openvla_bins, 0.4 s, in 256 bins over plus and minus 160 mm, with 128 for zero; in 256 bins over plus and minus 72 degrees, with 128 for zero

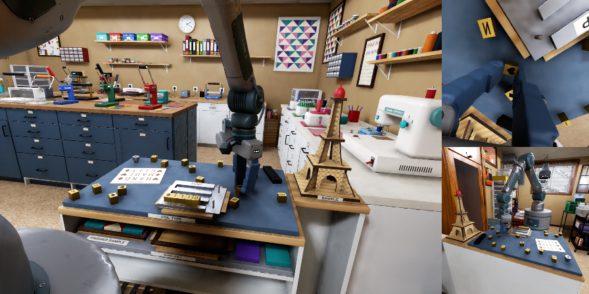R 58 113 658, -3 95 30, -48 -28 83, 21. Base. Camera 340, 3 -95 -30

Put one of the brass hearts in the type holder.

118 100 108 127 138 131 55 128 128 128
